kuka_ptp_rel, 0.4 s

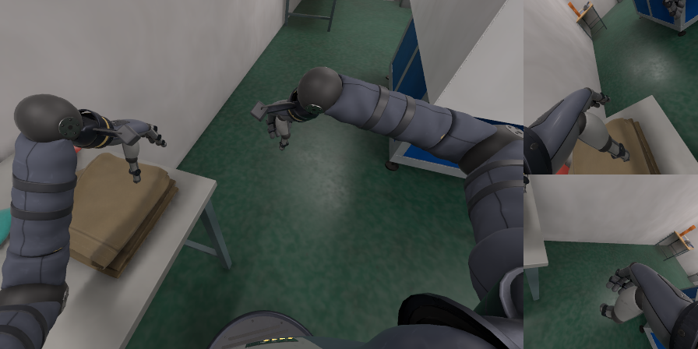R joints 70 46 -67 116 51 -82 55, 539 -148 968, 0 0 -100, 98 18 0, 32, tips 15 23 124, 21 70 126, 4 71 125, -12 70 122, -27 72 109. L joints 37 23 -17 115 38 -102 9, 538 172 968, 0 0 -100, -91 42 0, 96, tips 16 12 123, 21 -104 125, 4 -106 125, -12 -107 122, -28 -104 102. Torso joints 670. Base. Head -12 52. Camera 124 -16 1375, 60 -13 -79, -21 -98 0

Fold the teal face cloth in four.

R: PTP_REL {A1 0.03, A2 -0.01, A3 0.04, A4 0.06, A5 0.04, A6 -0.05, A7 0.05}
R: GRIP(32.3)
L: PTP_REL {A1 0.05, A2 -0.05, A3 -0.08, A4 0.06, A5 -0.07, A6 -0.07, A7 0.08}
SET_base({forward 37.9, left 4.8, turn_left 14.72})
